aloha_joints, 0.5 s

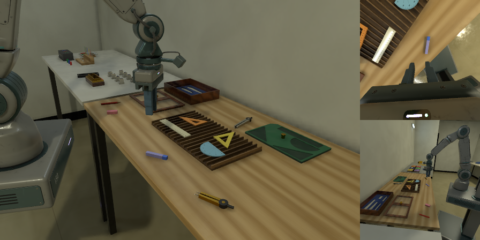R joints -6 10 2 126 0 44 32, 428 53 142, -1 0 -100, -40 -92 0, 25. Torso joints 433. Base. Camera 366 -692 437, 18 90 -41, 98 -19 0
[-0.113, 0.175, 0.031, 2.201, -0.007, 0.772, 0.561, 0.23, 0.433, 0.000, 0.000, 0.000]

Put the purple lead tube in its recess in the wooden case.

[-0.070, 0.387, -0.023, 2.257, 0.012, 0.507, 0.633, 0.23, 0.433, 0.000, 0.000, 0.000]
